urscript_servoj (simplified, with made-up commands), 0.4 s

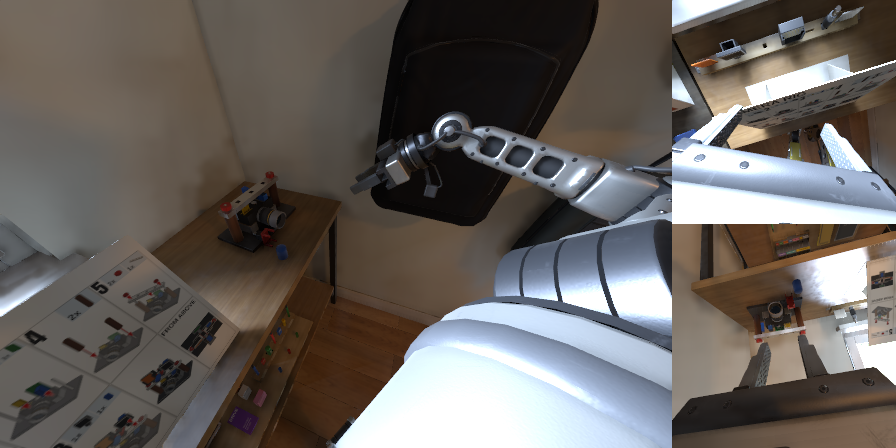R joints 125 107 -119 117 -78 51 155, 417 -388 266, 66 40 -64, -52 85 0, 39. L joints 137 64 -118 116 -73 89 48, 391 282 337, 15 0 -99, 0 -100 0, 110. Torso joints 417. Base. Head -40 41. Camera 104 -54 538, 58 -48 -66, -64 -76 0
right: servoj([2.1781, 1.8715, -2.0855, 2.0456, -1.3564, 0.8895, 2.7070])
right: rq_move(165)
left: servoj([2.3829, 1.1241, -2.0566, 2.0288, -1.2714, 1.5611, 0.8342])
left: rq_move(0)
set_torso([0.417])
set_base([0.000, 0.000, 0.0000])
set_head([-0.7000, 0.7195])

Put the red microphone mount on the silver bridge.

right: servoj([1.8865, 1.4471, -2.1588, 1.7856, -1.2079, 0.4558, 2.6537])
left: servoj([2.3853, 1.1239, -2.0587, 2.0296, -1.2705, 1.5606, 0.8346])
set_base([0.000, 0.000, 0.0001])
